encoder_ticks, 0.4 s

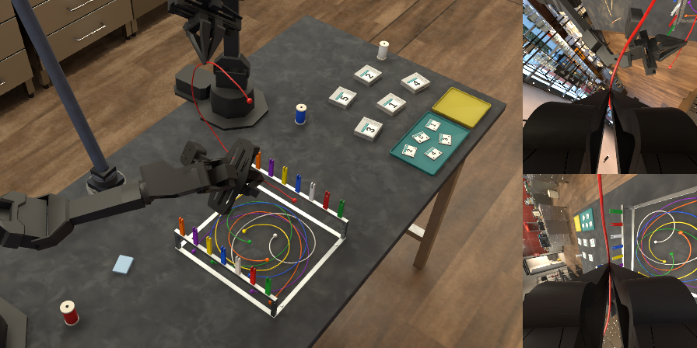R joints 46 30 48 31 60 -132, 428 44 288, 11 77 -63, -7 -63 -78, 0. L joints 65 1 50 -11 66 48, 298 55 530, 54 -72 -43, 47 68 -56, 1. Camera 893 -696 1231, -36 58 -73, 84 55 3
2572,2392,2598,2404,2733,541,0,2782,2060,2612,1919,2794,2593,1

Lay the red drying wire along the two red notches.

2566,2392,2597,2383,2760,646,0,2703,2040,2652,2009,2807,2628,0
